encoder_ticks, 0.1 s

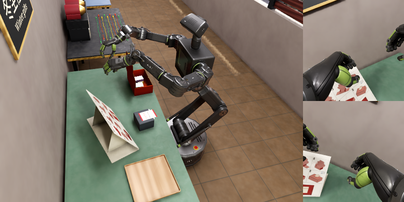R joints 93 33 -63 91 55 -72 60, 624 -88 387, 32 32 -89, 94 -1 33, 31, tips 15 24 124, 21 69 125, 4 69 125, -13 70 121, -27 72 109. L joints 110 37 -88 92 66 -57 68, 620 80 391, 32 -35 -88, -94 1 -35, 30, tips 15 -24 124, 21 -70 125, 4 -69 125, -12 -70 121, -27 -72 109. Torso joints 381. Base. Camera 689 1235 1198, -21 -70 -68, -97 26 3
3105,2420,1332,3088,2674,1227,2731,31,15,24,124,21,69,125,4,69,125,-13,70,121,-27,72,109,3297,2466,1051,3097,2800,1402,2827,30,15,-24,124,21,-70,125,4,-69,125,-12,-70,121,-27,-72,109,381,0,0,2048

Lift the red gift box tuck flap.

3104,2422,1332,3090,2675,1227,2731,31,15,24,124,21,69,125,4,70,125,-13,70,121,-27,72,109,3297,2466,1051,3098,2800,1402,2828,30,15,-24,124,21,-70,125,4,-70,125,-12,-70,121,-27,-72,110,381,-1,-1,2048
